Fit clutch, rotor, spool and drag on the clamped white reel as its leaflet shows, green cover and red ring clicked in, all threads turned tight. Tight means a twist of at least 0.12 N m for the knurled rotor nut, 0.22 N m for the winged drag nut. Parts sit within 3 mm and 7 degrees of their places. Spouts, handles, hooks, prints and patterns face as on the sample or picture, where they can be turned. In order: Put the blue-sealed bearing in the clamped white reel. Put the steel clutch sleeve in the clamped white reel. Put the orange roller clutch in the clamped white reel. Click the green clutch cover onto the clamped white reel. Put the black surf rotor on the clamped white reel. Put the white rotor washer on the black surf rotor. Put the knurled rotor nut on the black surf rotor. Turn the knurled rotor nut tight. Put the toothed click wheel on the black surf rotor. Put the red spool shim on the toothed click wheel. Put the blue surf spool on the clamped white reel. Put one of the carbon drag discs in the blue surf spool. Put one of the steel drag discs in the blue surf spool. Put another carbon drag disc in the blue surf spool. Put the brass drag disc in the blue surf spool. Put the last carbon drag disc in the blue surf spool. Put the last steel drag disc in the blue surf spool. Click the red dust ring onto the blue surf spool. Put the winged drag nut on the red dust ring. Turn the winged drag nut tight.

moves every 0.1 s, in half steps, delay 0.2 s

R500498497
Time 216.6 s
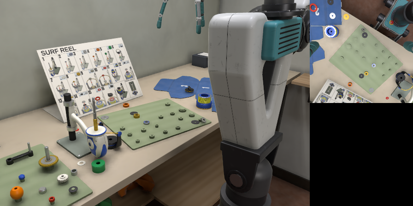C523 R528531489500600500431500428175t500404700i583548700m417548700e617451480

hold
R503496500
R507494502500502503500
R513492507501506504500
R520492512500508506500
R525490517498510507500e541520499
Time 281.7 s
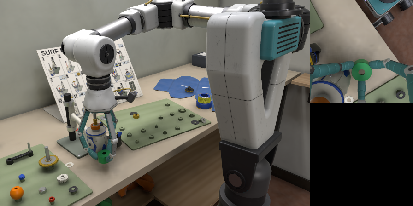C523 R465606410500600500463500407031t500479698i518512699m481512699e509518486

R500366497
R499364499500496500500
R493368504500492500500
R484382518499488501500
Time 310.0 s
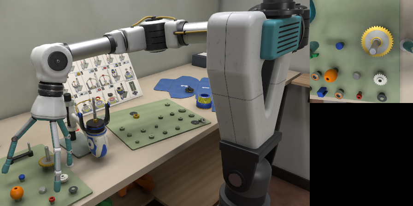C523 R429611394488596474599514509175t500403700i582548700m417548699e502535475

R474502536i503501499
R470502538i504500499
R468502536
R465502536
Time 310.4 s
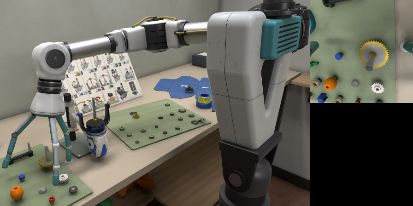C523 R426611400488596473599514509175t500403700i582549699m417548699e503536476

R467502535i503498500
R467502535
R467502535
R467502535i502498500
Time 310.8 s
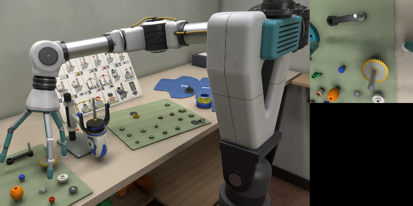C523 R420611406488596473599514508175t500403700i584550699m417548699e503536476

R466502533
R466502533i501497500
R465502536
R465502536
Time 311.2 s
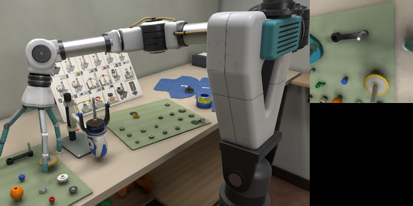C523 R415611412489596473599514509175t500403700i585549699m417548699e502536474

R467502535i501498500
R467502535
R468502536
R471502536
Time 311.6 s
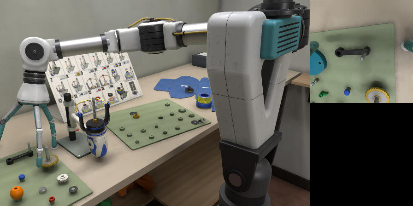C523 R409611418489596473599514508175t500403700i584548699m417548699e500536472

R477502534
R484502529
R491498520
R497494511
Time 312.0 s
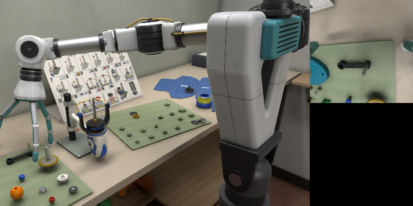C523 R405611424489596473599514509175t500403700i583548699m417548699e499536469

R500486503
R500476500i501501500
R501478499i499502500
hold
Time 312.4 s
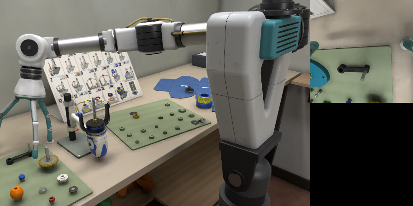C523 R404610427488596473599515509175t500403700i585546699m417548699e499536469

hold
hold
R503478500501502499500t500503500i497499500m503498500
R507460507506504497500t500509500i493496500m508495500
R517446520513512493500t500512500i490494500m511494500
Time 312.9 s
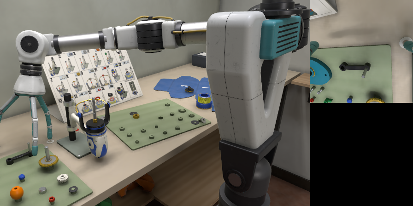C523 R404608427488595473599515509175t500403700i584548699m417548699e499535470

R525438534517518489500t500511500i490494500m510494500
R526418541519520488500t500511500i490494500m510494500
R522394543517518489500t500511500i490494500m510494500
R518376538516514490500t500511500i490494500m510494500
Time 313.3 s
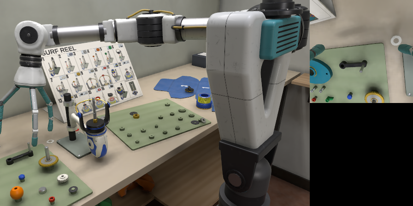C523 R406601430490597479599512504153t500417700i572542700m429541700e499529471

R514370537514514492500t500511500i490494500m510494500
R512368536514514492500t500511500i490494500m510494500
R514372534514514492500t500511500i490494500m510494500
R515392533516514490500t500511500i490494500m511494500
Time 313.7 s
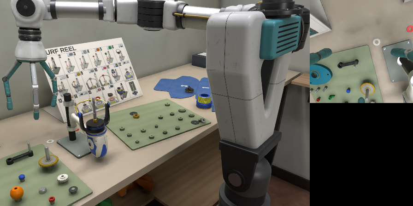C523 R409582438494599489600506495123t500431700i559534700m442534699e500516472

R516426531514514492500t500511500i490494500m511494500
R512492524511512492500t500511500i490494500m510494500
R508556517t500512499i490494497m510494492
R504606507t500512488i489494487m510494482
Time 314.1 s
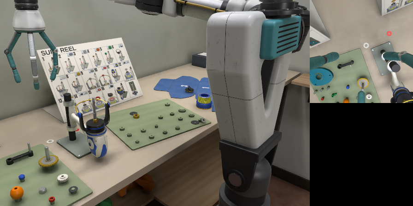C523 R412564445498600497599502487093t500446700i546526700m456526699e499504468

R503628503t500512477i490494477m510494472
R501632499t500512471i490495473m509495477
R503634497t500511481i492495482m509495487
R501636496t500511492i492495492m509495497
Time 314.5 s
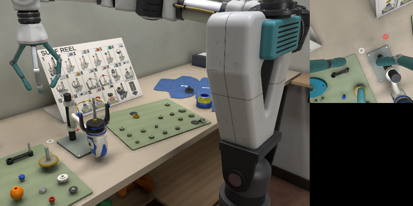C523 R413577448500600500599500484057t500464686i530517686m471517680e499510470

R500636497i493496498m505497499
R500630497t500505500m503498500
R500620497t500503498i497498498m503498498
R501602496t500508496i492495496m510494496
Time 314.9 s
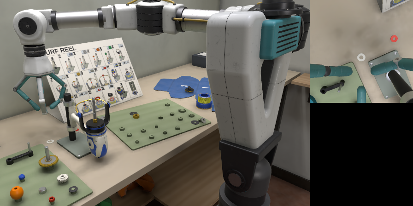C523 R413600448500600500599500484031t500478668i520511668m482511668e499522471

R503578497t500501500i499500500m500500501
R501546499t500498502m497502502
R501522499
Ri502501501
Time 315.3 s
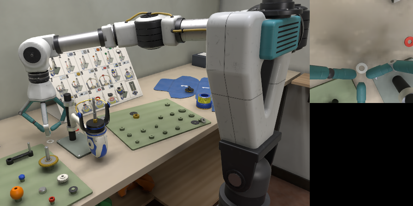C523 R413618447500600500599500484017t500484665i513507665m488507665e499532469

hold
hold
hold
hold
R501496499
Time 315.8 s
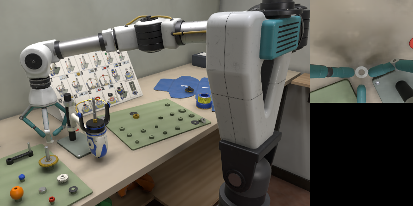C523 R413621448500600500599500484026t500481667i517510667m483510667e499534469

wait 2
R503508497
R501518496
R501524496
R500520497
R500514497
R501510499
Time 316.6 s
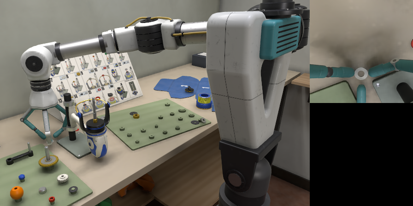C523 R413624447500600500599500484026t500481667i517510667m483510667e499535469

hold
hold
hold
Rt500504501i496498500m504497500
